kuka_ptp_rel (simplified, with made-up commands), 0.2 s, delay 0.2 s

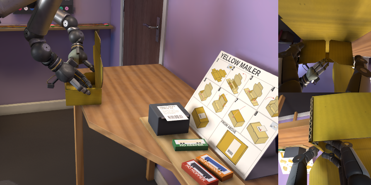R joints 120 -4 -136 140 -75 -42 150, 466 -124 887, 71 -6 -70, 9 100 1, 12, tips 0 -19 146, 23 4 143, 0 10 146, -23 -3 138. L joints 89 57 -111 110 -32 27 -37, 469 92 867, -8 -77 -64, 99 -11 0, 126, tips 0 91 136, 23 -63 147, 0 -75 145, -23 -79 144. Torso joints 674. Base. Camera 259 -1339 1386, 31 87 -38, 95 -32 5

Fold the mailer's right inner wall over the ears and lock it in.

R: PTP_REL {A1 0.00, A2 0.13, A3 0.01, A4 -0.07, A5 0.09, A6 0.00, A7 -0.24}
R: GRIP(0.0)
R: SET_thumb({thumb_x 0.0, thumb_y 3.3, thumb_z -0.1})
R: SET_ring({ring_x 0.0, ring_y 1.1, ring_z 1.1})
L: PTP_REL {A1 -0.06, A2 -0.15, A3 0.00, A4 -0.20, A5 0.03, A6 0.05, A7 -0.02}
L: GRIP(125.5)
L: SET_thumb({thumb_x 0.0, thumb_y 5.5, thumb_z -4.6})
L: SET_index({index_x 0.0, index_y -7.3, index_z -5.5})
L: SET_middle({middle_x 0.0, middle_y -6.1, middle_z -4.6})
L: SET_ring({ring_x 0.0, ring_y -5.2, ring_z -3.8})
